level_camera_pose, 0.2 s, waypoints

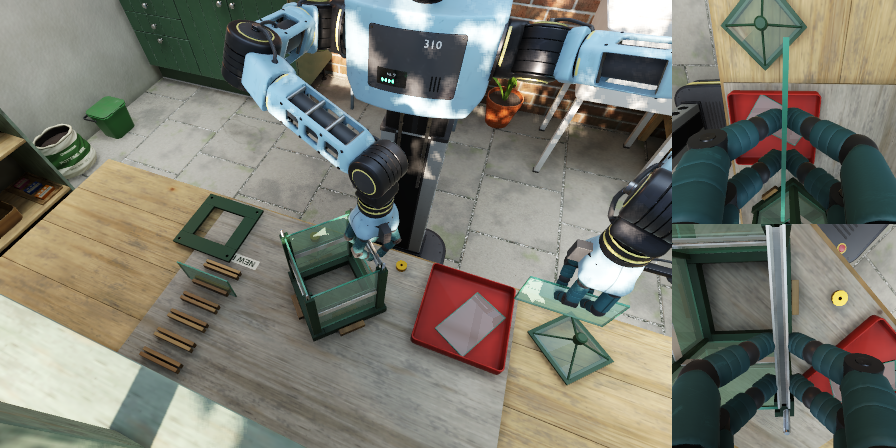R 41 607 391, -1 100 3, 93 0 36, 5, tips 19 -12 130, 19 9 130, -19 10 130, -19 -11 130. L 352 550 253, 0 100 0, -39 0 -92, 0, tips 19 6 130, 19 -6 130, -19 -6 131, -19 6 131. Camera 810, -4 80 59, 100 5 0
R510652348499600503593500536005t500500500i500500500m500500500r500500500 L588637313500600500461500408000t500500500i500500500m500500500r500500500

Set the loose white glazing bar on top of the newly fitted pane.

R510653348499600501594500535000t500513494i500479488m500479488r500521489 Lt500480489i499533474m499535474r499463470
